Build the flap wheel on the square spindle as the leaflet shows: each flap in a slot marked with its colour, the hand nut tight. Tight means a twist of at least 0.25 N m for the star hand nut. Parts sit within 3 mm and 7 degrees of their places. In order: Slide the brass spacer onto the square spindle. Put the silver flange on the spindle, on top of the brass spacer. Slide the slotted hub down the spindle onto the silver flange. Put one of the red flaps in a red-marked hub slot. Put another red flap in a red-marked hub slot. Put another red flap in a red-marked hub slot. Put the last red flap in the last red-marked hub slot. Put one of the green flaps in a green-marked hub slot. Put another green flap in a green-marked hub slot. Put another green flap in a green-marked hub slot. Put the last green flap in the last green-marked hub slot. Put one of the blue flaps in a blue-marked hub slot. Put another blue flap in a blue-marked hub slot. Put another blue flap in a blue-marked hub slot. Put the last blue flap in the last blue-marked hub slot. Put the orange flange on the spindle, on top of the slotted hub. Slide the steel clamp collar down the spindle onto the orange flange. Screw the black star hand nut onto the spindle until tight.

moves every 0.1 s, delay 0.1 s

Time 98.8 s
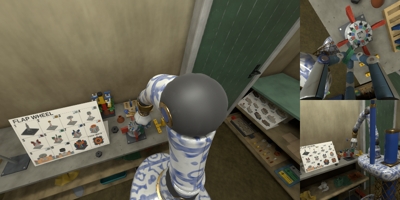C545 R487648340486599503565507576008t500483646i508505644m492505644e514532280

R501506500
R500505500t500514493
R500506501t500517491i498491497m502490496
R499507501t500520489i496490496m504488495
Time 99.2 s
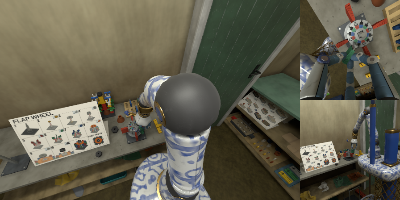C545 R487650340486599504565506576008t500483646i508505643m492505644e512532280

R500505500t500519490i496489496
Rt500518491
Ri497489496m503488495
Rt500517491i498490496m502488496
R500501500t500516492i499491497m501490497
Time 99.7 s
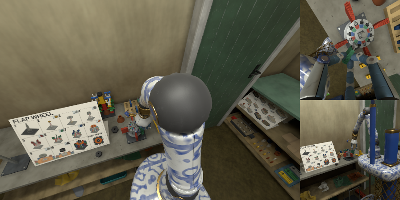C545 R487652340486599504565506576008t500483646i508505644m492505644e510533281

R500508500e488503502
R500516500i500491498
R500520500m500491497
R501519500t500515492i500492498
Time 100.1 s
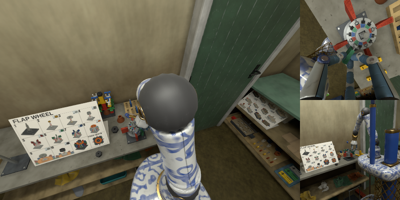C545 R487657340486599504565506576008t500483646i508505644m492505644e506534283

R500514500
R500508500
R500503500
Rt500516492i499491497m501490497
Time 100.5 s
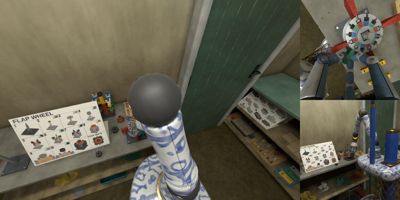C545 R487662340486599504565506576008t500483646i508505644m492505644e500536287

hold
Rt500517491i499490496m502489496
Rt500513494i499493498m501492498
Rt500504498i500497499m500497499
R501500500t500499500i501500500m499500500
R501500499t500499500i501501500m499501500
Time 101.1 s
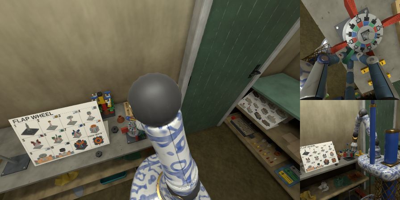C545 R487662340486599504565506576008t500483646i508505644m492505644e500536287

R502499498t500499499i502501500m498501500
R502498498t500498499i503501500m497501500
R503496498t500495500i508504501m492503501
R502491498t500495501i508504502m491504502
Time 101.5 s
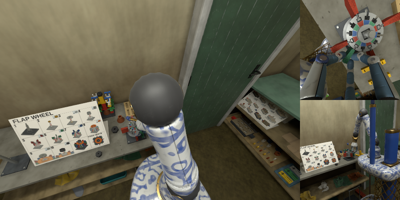C545 R487662340486599504565506576013t500480646i510507644m491507644e501536286

R502487498t500497500i508504502m492504502
R501485499t500500501
R501484500t500503500i502501501m498500501
R501481505500502499500t500503499i497498499m503498499
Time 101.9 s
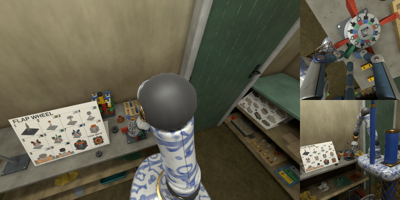C545 R488657339486599504565506576029t500476646i518511646m482511646e506534283

R502480512500505499500t500511495i486491494m514492494
R504487528500508499500t500503499i498499499m502499499
R507496544501511498500t500508497i492495496m508495496
R509503555501512498500t500495503i508505504m492504504
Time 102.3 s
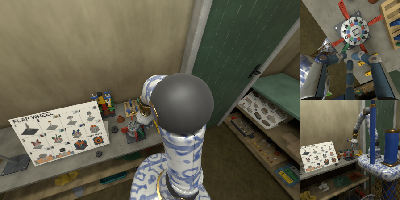C545 R489650345487599505569505572012t500484644i511506643m489506643e508533282

R510506559501511499500
R511508561502511499500
R511509561502511499500i503502501m497502501
R510509561502511499500e479532543
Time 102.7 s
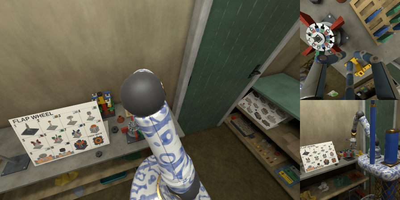C545 R494652369491599508581503559025t500479646i518510646m482510646e493542298

R511510560502512499500
R510512558503512499500
R509515552503511500500
R506519535503509500500
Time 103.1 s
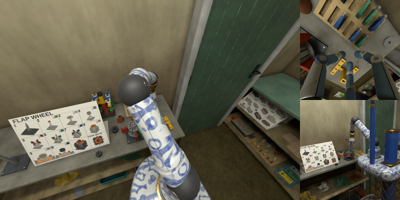C545 R498656393495599510589500545026t500479647i518511646m482510646e487556316

R503522518503507500500
R500517506
R500511501
R500505500
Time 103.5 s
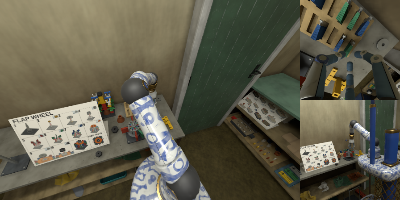C545 R500664403496599513593499536026t500479647i518511646m482510646e486565324

R500502500
R500501500
hold
hold
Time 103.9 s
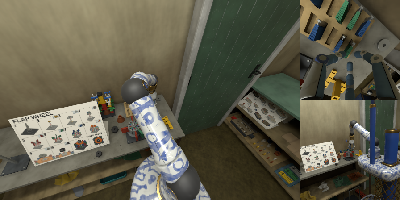C545 R500665403496599514593499536026t500479647i518511646m482510646e486565325

hold
R500510499
R500519499
R500518500
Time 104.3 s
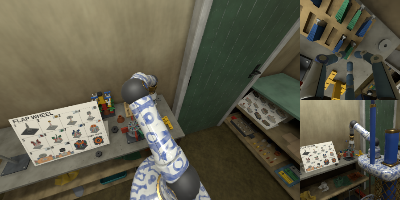C545 R500668403496599514593499536026t500479647i518511646m482510646e486565325

R500510500t500503500i498499500m502499500
R500505499t500505500i496498500m504498500
Rt500505500
R500501500t500501500i499499500m501500500
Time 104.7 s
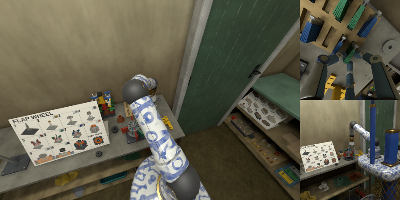C545 R500672403496599514593499536021t500482647i516510647m484509647e486568327

Rt500508496i490494495m510494495
Rt500516492i480488488m520488488
Rt500521488i475486483m525485483
R501498500i481487486m519487486
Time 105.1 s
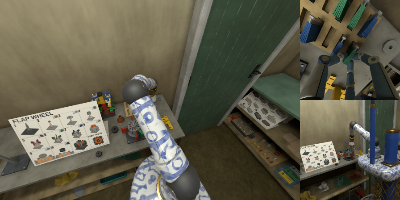C545 R500673403496599514593499536009t500485646i509507644m491507644e486568327

R501489500t500519490i488488491m513489490
R501479500500501500500t500517492i491488493m511489492
R499468498500505500500t500516492i492488493m510489492e497488488
R497462494499508501500t500515492i493489494m508489493e495485483
